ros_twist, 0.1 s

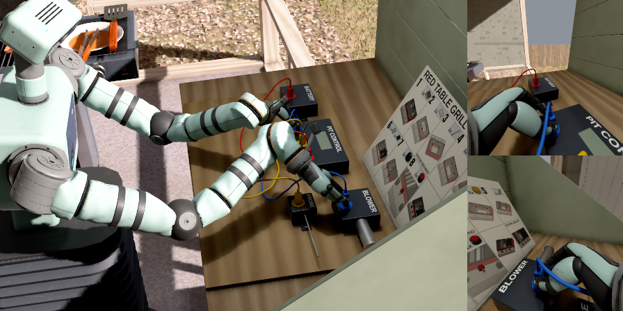R 715 -198 963, 71 0 -70, 0 -100 0, 4, tips 13 28 105, 14 52 105, 6 38 53. L 669 126 964, 70 0 -71, -1 -100 0, 5, tips 14 -27 104, 13 -51 105, 6 -38 53. Base. Camera 392 -1287 1936, 6 80 -60, 99 -13 -8

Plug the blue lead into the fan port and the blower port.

right_twist: {linear: {x: -0.002, y: 0.004, z: -0.014}, angular: {x: 0.08, y: -0.04, z: -0.09}}
right_gripper: {position: 0.000}
right_thumb: {thumb_x: 0.020, thumb_y: 0.110, thumb_z: -0.080}
right_index: {index_x: 0.030, index_y: -0.112, index_z: -0.079}
right_middle: {middle_x: 0.000, middle_y: 0.000, middle_z: 0.014}
left_twist: {linear: {x: 0.013, y: -0.002, z: -0.014}, angular: {x: 0.00, y: 0.00, z: 0.00}}
left_gripper: {position: 0.000}
left_thumb: {thumb_x: 0.019, thumb_y: -0.111, thumb_z: -0.081}
left_index: {index_x: 0.020, index_y: 0.120, index_z: -0.080}
left_middle: {middle_x: 0.000, middle_y: 0.010, middle_z: 0.014}
cmd_vel: {linear: {x: 0.000, y: 0.000}, angular: {z: 0.00}}
